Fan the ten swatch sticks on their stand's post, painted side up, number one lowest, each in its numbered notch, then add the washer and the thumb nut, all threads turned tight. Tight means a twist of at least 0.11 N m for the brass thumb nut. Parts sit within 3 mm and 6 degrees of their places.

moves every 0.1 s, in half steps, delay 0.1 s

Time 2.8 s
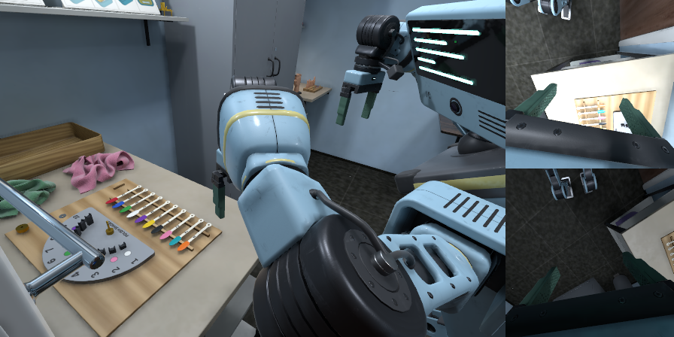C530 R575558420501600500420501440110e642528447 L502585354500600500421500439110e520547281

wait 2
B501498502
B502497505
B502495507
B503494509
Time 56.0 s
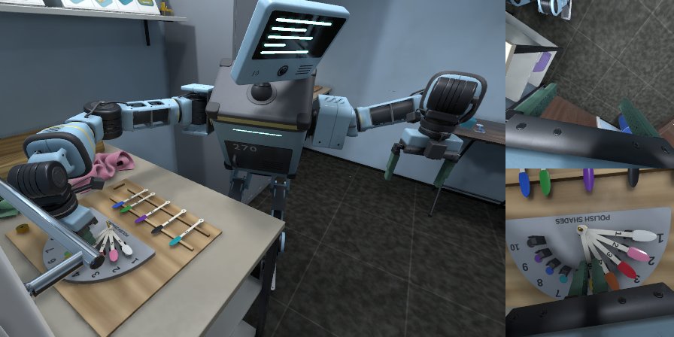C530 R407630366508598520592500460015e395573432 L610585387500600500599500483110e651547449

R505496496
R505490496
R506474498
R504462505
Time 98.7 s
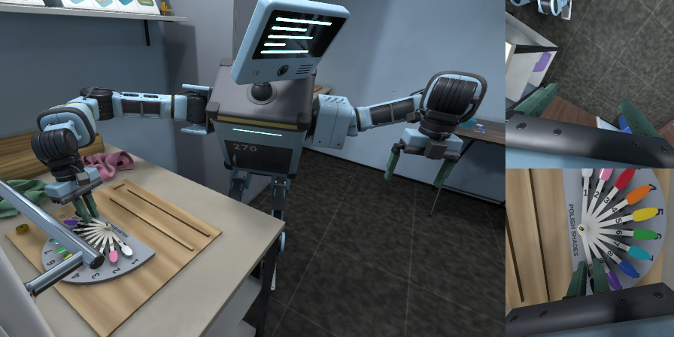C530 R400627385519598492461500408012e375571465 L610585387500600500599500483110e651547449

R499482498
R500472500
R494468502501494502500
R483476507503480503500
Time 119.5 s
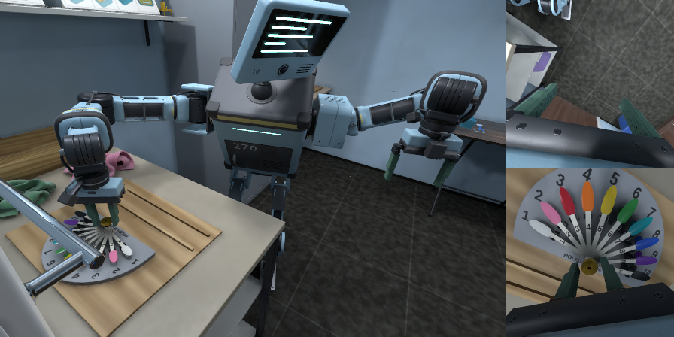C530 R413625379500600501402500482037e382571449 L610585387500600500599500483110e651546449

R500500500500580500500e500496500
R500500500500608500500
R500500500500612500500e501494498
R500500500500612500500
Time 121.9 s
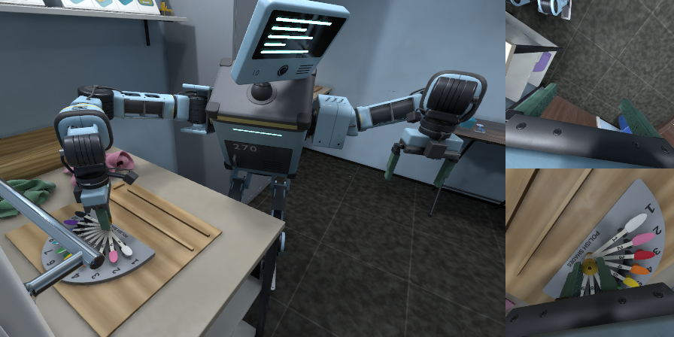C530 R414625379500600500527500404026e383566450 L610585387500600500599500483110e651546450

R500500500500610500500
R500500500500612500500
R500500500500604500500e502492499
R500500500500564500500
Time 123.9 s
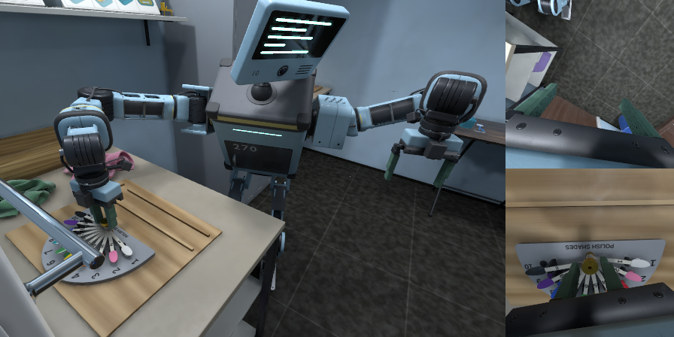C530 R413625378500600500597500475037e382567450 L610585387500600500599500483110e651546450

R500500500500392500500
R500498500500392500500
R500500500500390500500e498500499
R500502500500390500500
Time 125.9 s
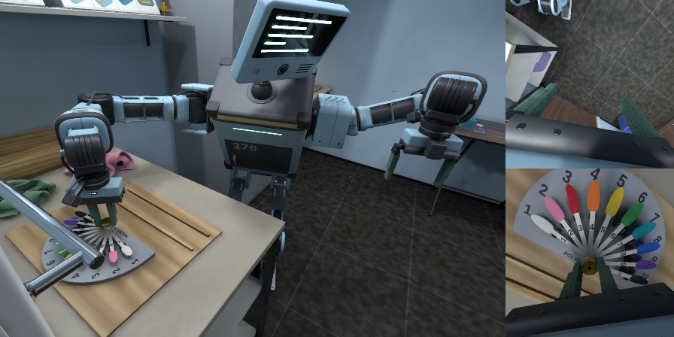C530 R414625379500600500401500486026e382571449 L610585387500600500599500483110e652546449

R500500500500612500500
R500500500500612500500e500496500
R499500498498612501500
R499500498498612501500e501492498
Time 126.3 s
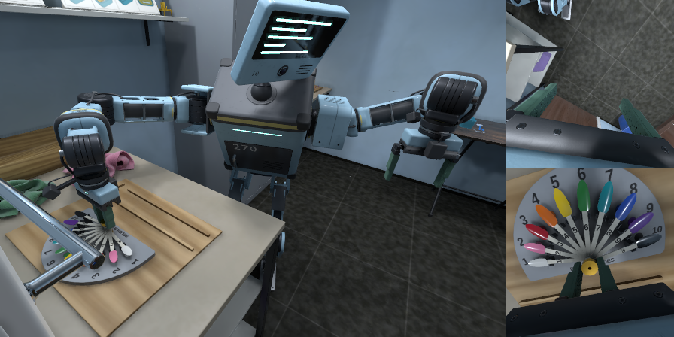C530 R414625379500600501422500562026e382570449 L610585387500600500599500483110e651547449

R500500500500612500500
R500500500500612500500
R500500500500612500500e500492500
R500500500500612500500
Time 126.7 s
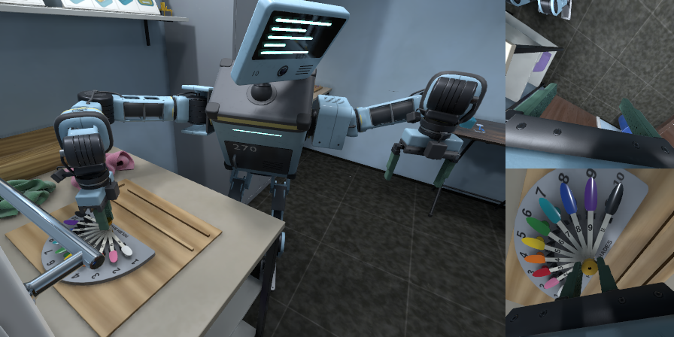C530 R414625379500600500494500600026e382570450 L610585387500600500599500483110e651547449

R500500500500612500500
R500500500500612500500
R500500500500612500500e501494498
R500500500500612500500
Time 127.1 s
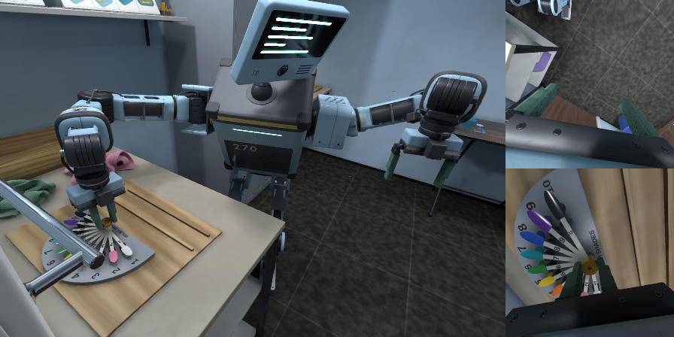C530 R414625379500600500570500571026e382569450 L610585387500600500599500483110e651547449

R500500500500612500500e502492499 Le498498501
R500500500500610500500
R500500500500610500500
R500498500500612500500e502494499
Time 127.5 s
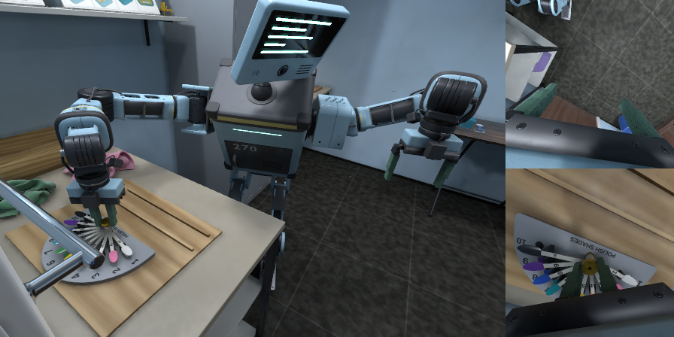C530 R413625379500600500600500496026e382568450 L610585387500600501599500483110e651547449

R500498500500612500500
R500498500500612500500e503492497
R500498500500612500500
R500498500500612500500e501494502
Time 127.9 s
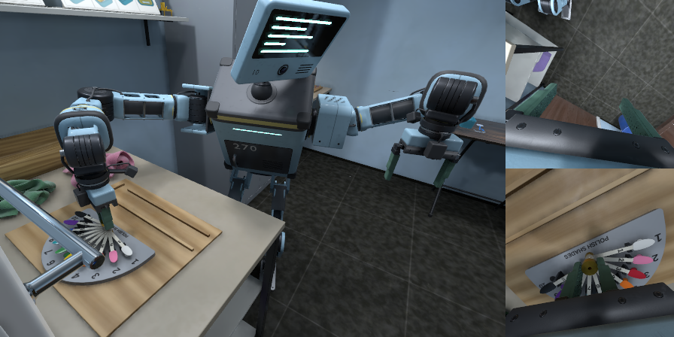C530 R413625379500600500564500423026e382567450 L610585387500600500599500483110e651546449

R500498500500612500500
R500498500500612500500e502492499
R500498500500612500500
R500498500500610500500
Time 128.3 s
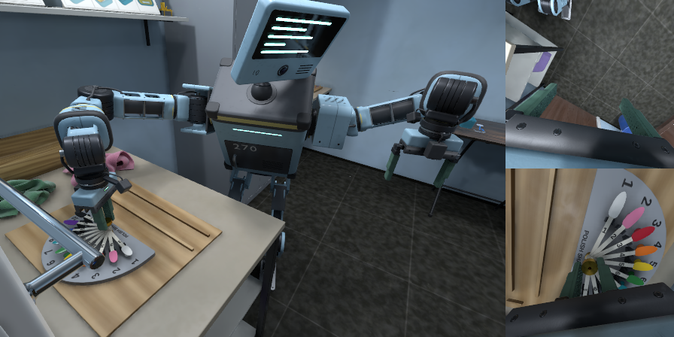C530 R413625379500600501486501401026e383566450 L610585387500600500599500483110e651546449

R500498500500604500500e502492499
R500498500500566500500
hold
hold
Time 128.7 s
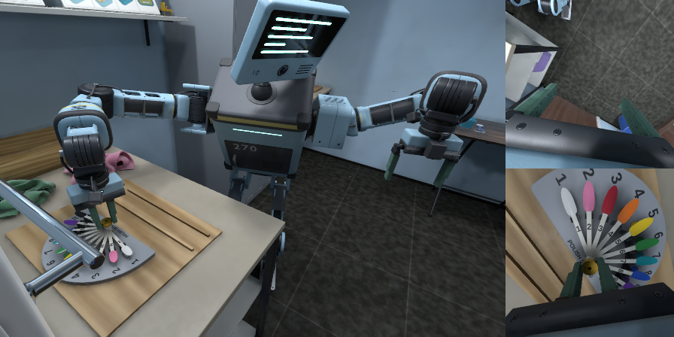C530 R413625379500600501426501433026e383565450 L610585387500600500599500483110e651546449

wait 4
R500496500
hold
hold
R500496500500456500511
R500496500500410500500
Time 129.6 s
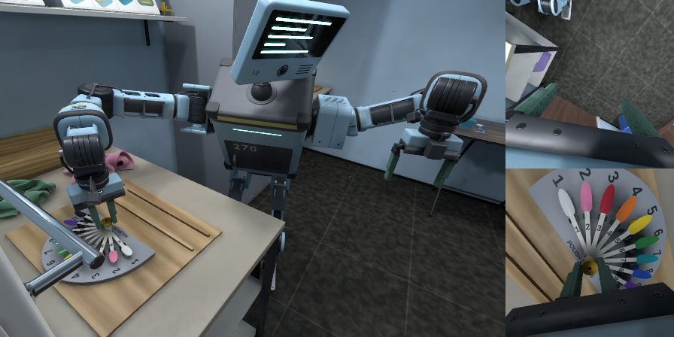C530 R413625379501600501425501434026e383565450 L610585387500600500599500483110e651546449

R500498500500392500500e500502500
R500502500500392500500
R500502500500390500500
R500502500500392500500e499502502
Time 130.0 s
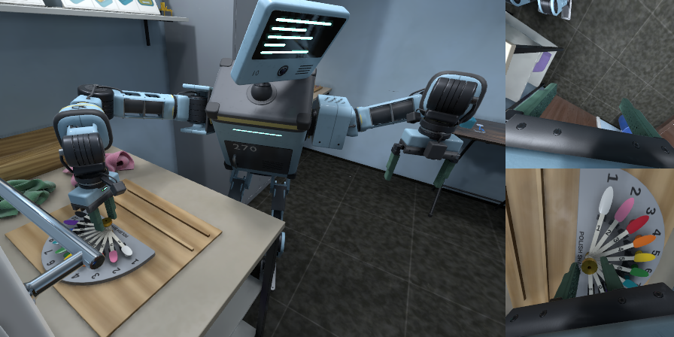C530 R414625378500600500489500401037e383566450 L610585387500600500599500483110e651547449

R500500500500390500500
R500500500500392500500
R500502500500392500500e499504502
R500500500500390500500
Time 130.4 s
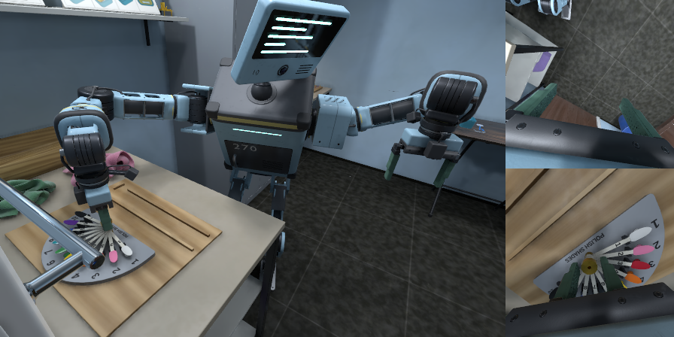C530 R414625378500600500564500423037e383567450 L610585387500600500599500483110e651546449

R500498500500390500500
R500500500500392500500e500504500
R498500501500392500500
R500500500500392500500
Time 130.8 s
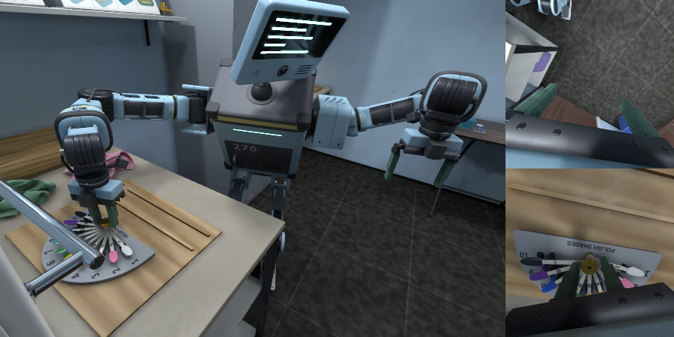C530 R414625378500600500600500495037e382568450 L610585387500600500599500483110e651547449

R500502500500390500500e499502498
R500500500500390500500
R500498500500392500500
R500502500500392500500e499500498
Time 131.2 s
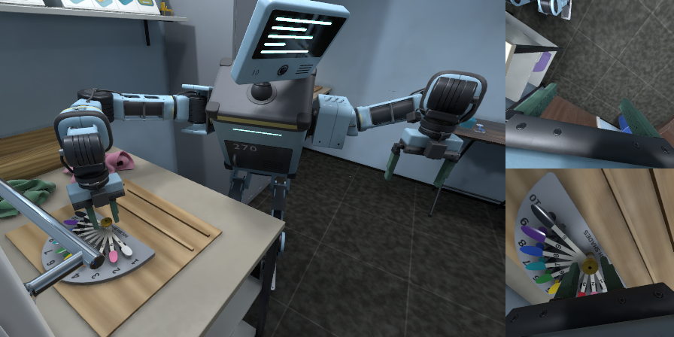C530 R413625378500600500572500569037e382569450 L610585387500600500599500483110e651546449

R500500500500392500500
R500498500500392500500
R500500500500392500500
R500500500500390500500e499500502
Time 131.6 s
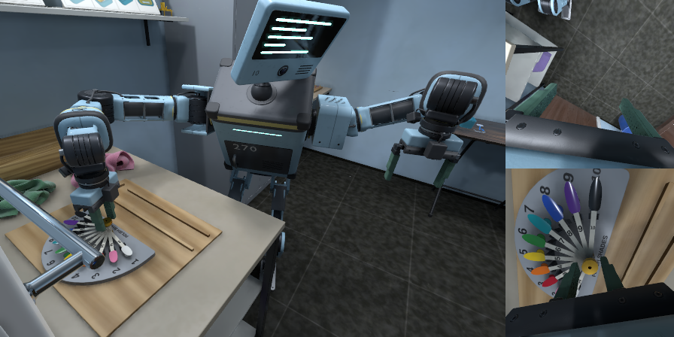C530 R413625378500600500500500600037e382569450 L610585387500600500599500483110e651547449

R500502500500390500500
R500500500500390500500
R500502500500392500500e499502502
R500498500500392500500
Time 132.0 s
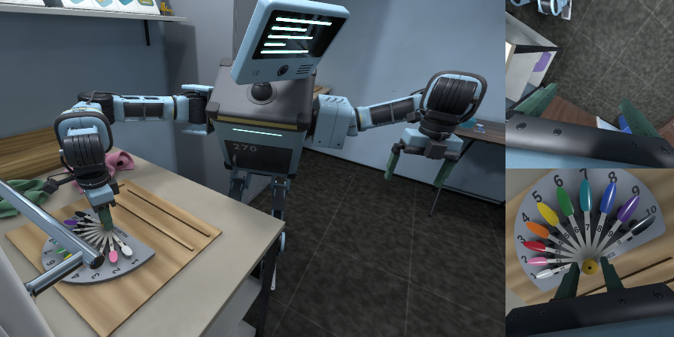C530 R414625379500600501426500568037e382571449 L610585387500600500599500483110e651546449

R500500500500390500500
R500502500500396500500e499502502
R500502500500422500500
R500500500500458500487
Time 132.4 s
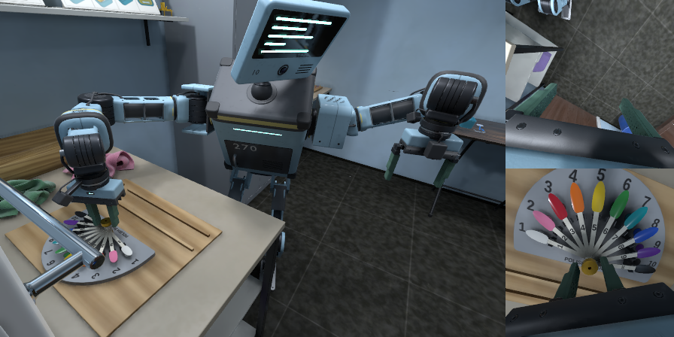C530 R413625379500600501400500495037e382571449 L610585387500600500599500483110e651546450

R500500500500522500500
R500498500500580500500
R500498500500606500500e500494500
R500498500500612500500
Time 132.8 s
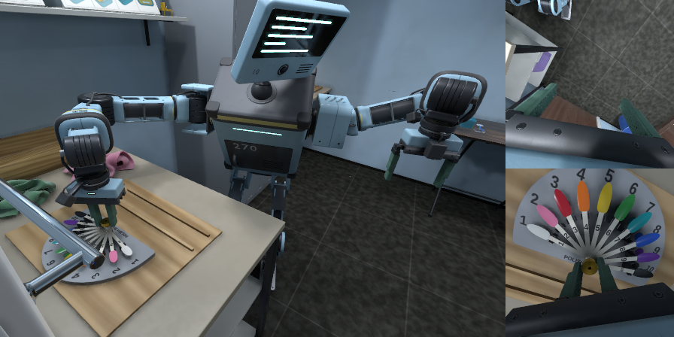C530 R414625379500600501400500504026e382571449 L610585387500600500599500483110e651546449

R500498500498612501500
R500498500498612501500e500494500
R500498500500612500500
R500498500500612500500e501492498
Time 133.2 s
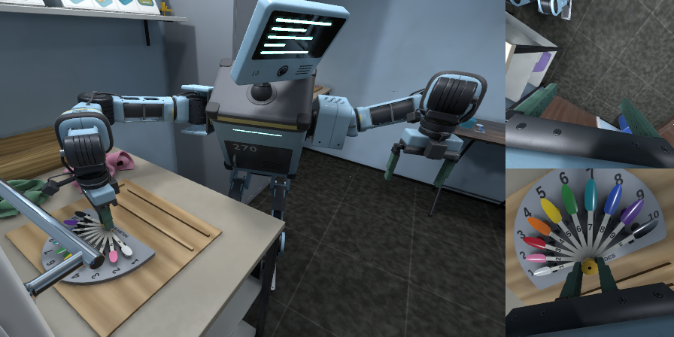C530 R414625379500600500437500577026e382570450 L610585387500600500599500483110e651547449

R500498500500612500500
R500498500500610500500
R500498500500612500500e501492498
R500498500500612500500
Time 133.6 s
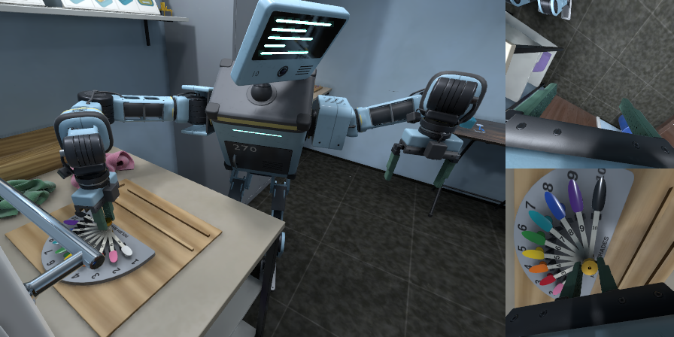C530 R414625379500600500515500599026e382570450 L610585387500600500599500483110e651547449

R500498500500612500500
R500498500500612500500e499494498
R500498500500612500500
R500498500500612500500
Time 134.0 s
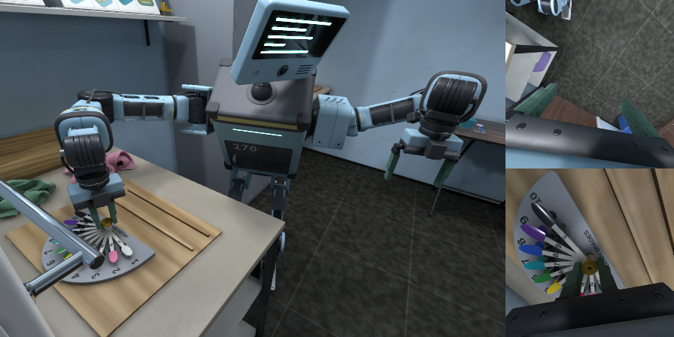C530 R414625379500600500583500555026e382569450 L610585387500600500599500483110e651546449

R500498500500612500500e502494499 Le500502500
R500498500500612500500
R500498500500612500500
R500498500500610500500e502494499
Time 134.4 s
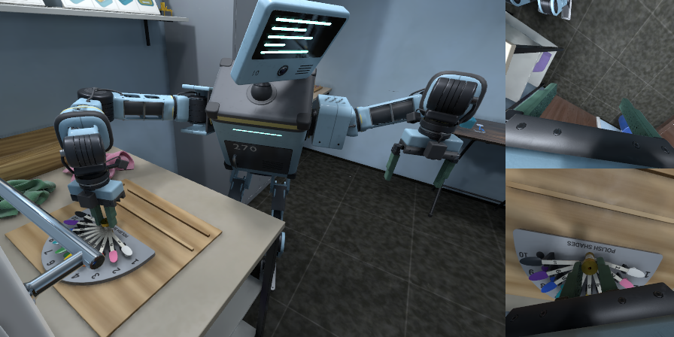C530 R413625379500600500597500475026e382568450 L610585387500600501599500483110e651547449

R500498500500612500500
R500498500500612500500e502492499
R500498500500612500500
R500498500500612500500e502492499
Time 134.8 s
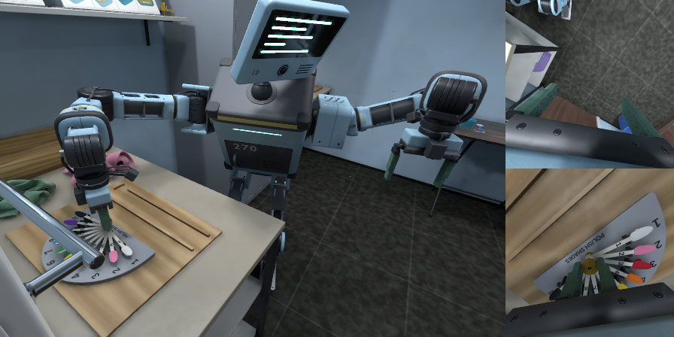C530 R413625379500600500547500412026e383567450 L610585387500600500599500483110e651546449

R500498500500610500500
R500498500500612500500
R500498500500612500500e503492497
R500498500500604500500
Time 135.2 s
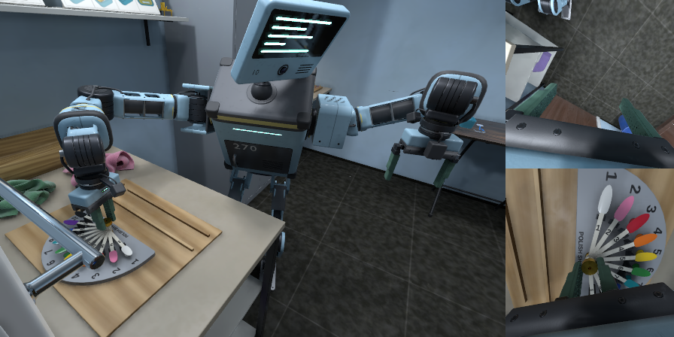C530 R413626379500600501466501406026e383566450 L610585387500600500599500483110e651546449

R500498500500564500500
R500498500500524500500
hold
hold
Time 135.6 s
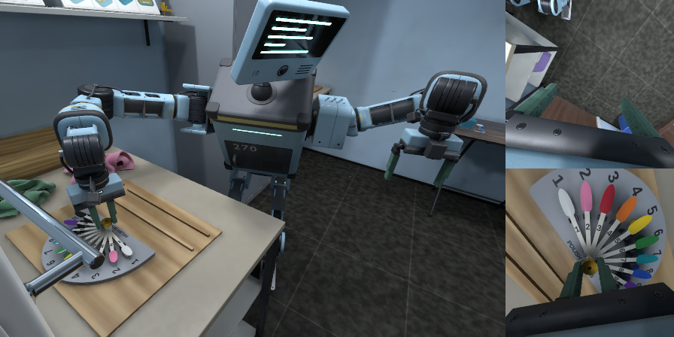C530 R413626379501600501425501434026e383565450 L610585387500600500599500483110e651547449

R500498500500452500511
R500498500498406501500e499500502
R500498500498390501500
R500500500500390500500
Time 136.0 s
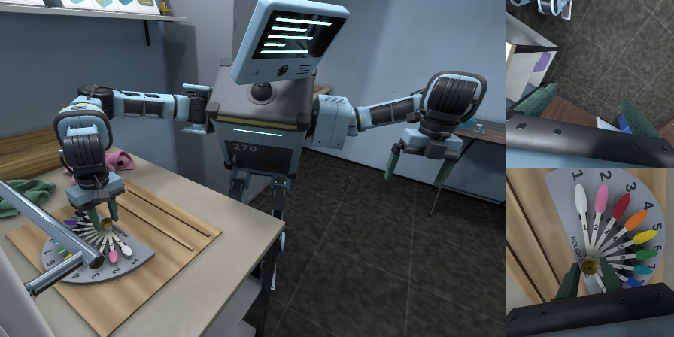C530 R413625378500600500451500413037e383565450 L610585387500600500599500483110e651546449

R500502500502388499500e500504500
R500500500500390500500
R500500500500390500500
R500500500500388500500e500502500
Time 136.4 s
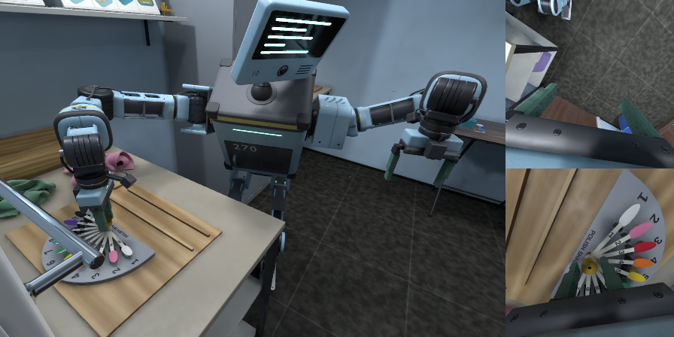C530 R414625378500600500531500405037e383566450 L610585387500600501599500483110e651547449

R500502500500388500500
R500500500500388500500
R500502500500390500500e500506500
R500498500500390500500
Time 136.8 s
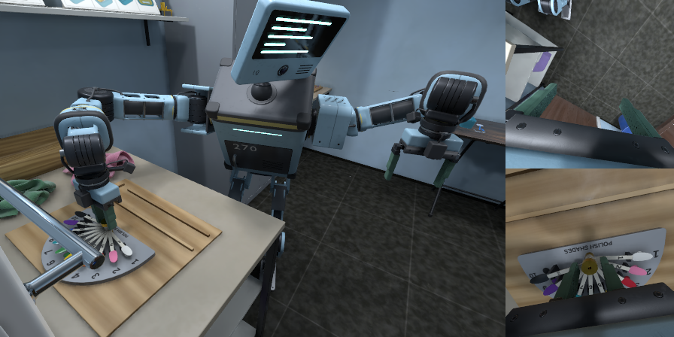C530 R414625379500600500591500460037e382568450 L610585387500600500599500483110e651546449

R500500500500390500500e498502501
R500500500500390500500
R500500500500388500500
R500500500500388500500e499500498
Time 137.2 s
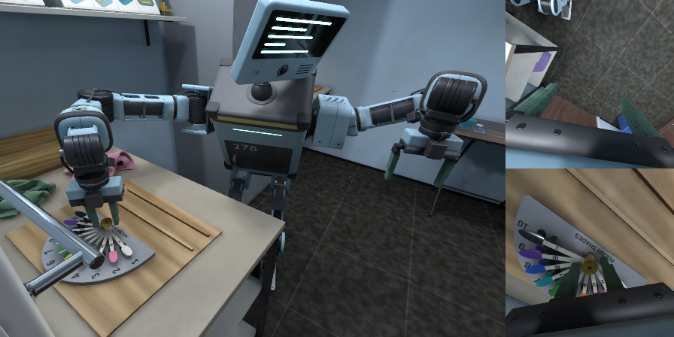C530 R414625378500600500592500540037e382568450 L610585387500600500599500483110e651546449

R500500500500390500500
R500498500500390500500
R500500500500390500500e499502502
R500500500500388500500
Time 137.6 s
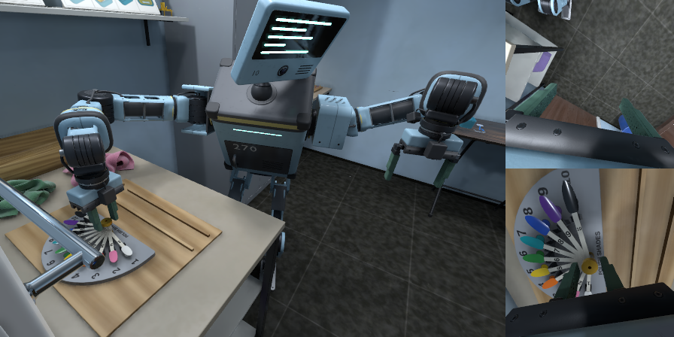C530 R414625379500600500533499594037e382570449 L610585387500600500599500483110e651547449

R500502500500388500500
R500502500500394500500e499502502
R500500500500420500500
R500500500500458500487
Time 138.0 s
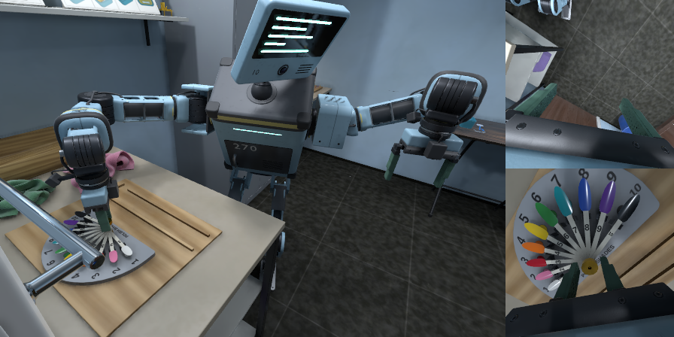C530 R413625379500600501453500588037e382570449 L610585387500600500599500483110e651546449

R500502500500520500500
R500500500500576500500
R500500500500602500500e499494502
R500500500500608500500
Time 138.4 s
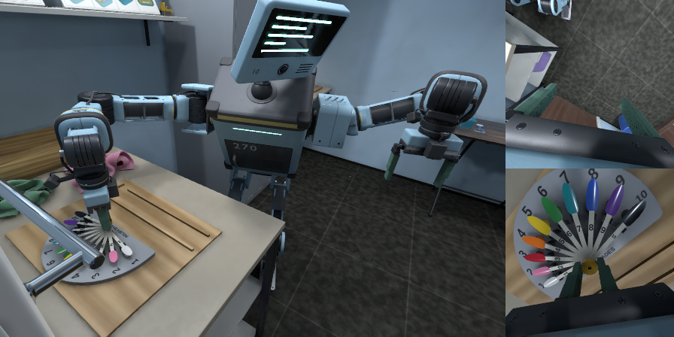C530 R414625379500600501460500592027e382570449 L610585387500600500599500483110e651546449

R500500500501606502497
R500500500500606500500e500494500
R500500500500606500500
R500500500500606500500
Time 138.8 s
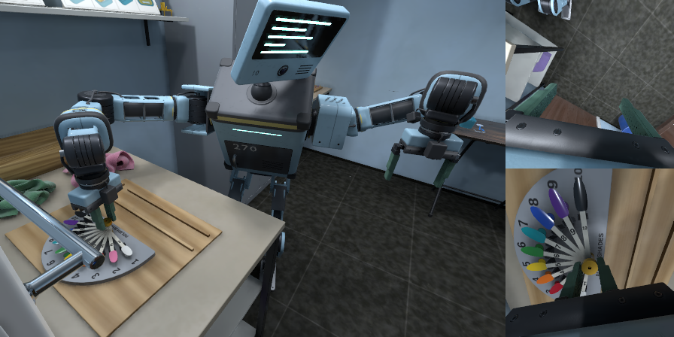C530 R413625379500600500538500592026e382569450 L610585387500600500599500483110e651547449

R500500500500606500500e499494498
R500500500500606500500
R500500500500606500500
R500500500500606500500e499494498
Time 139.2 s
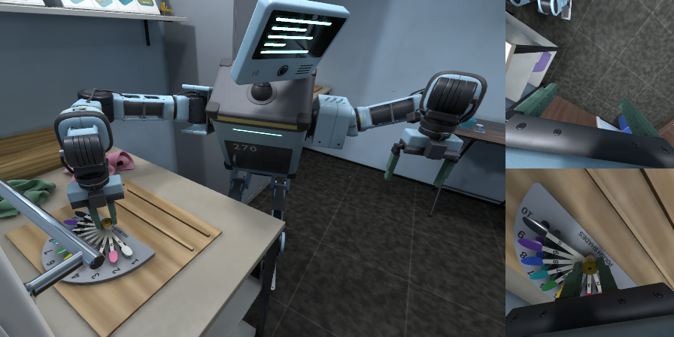C530 R413625379500600500593500537026e382568450 L610585387500600500599500483110e651547449

R500500500500606500500
R500500500500606500500
R500500500500606500500e502494499 Le498500501
R500500500500608500500
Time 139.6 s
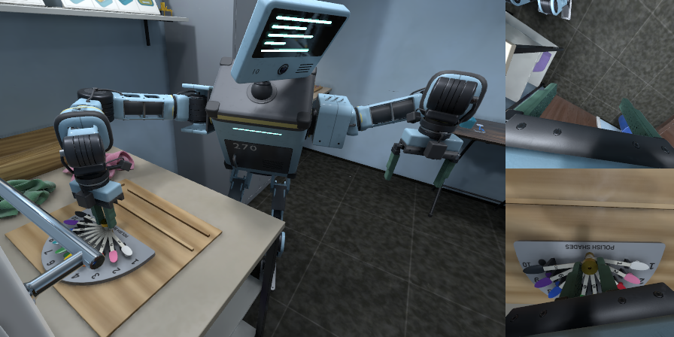C530 R414625379500600500592500460026e382568450 L610585387500600500599500483110e651546449

R500500500500608500500
R500500500500600500500e502494499
R500500500500562500500
R500498500500522500500
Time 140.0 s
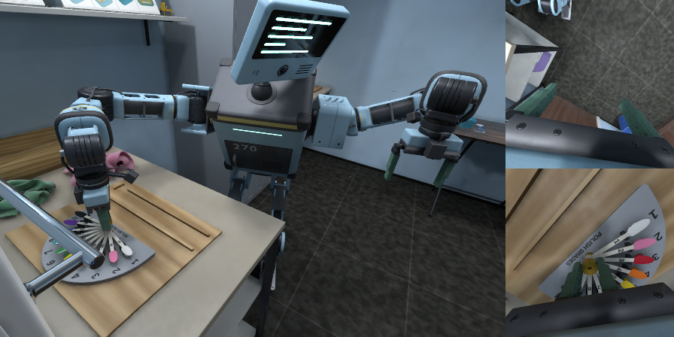C530 R414626379500600500537500407027e382567450 L610585387500600500599500483110e651546450

hold
hold
R500500500500502500493
hold
R500500500500504500500
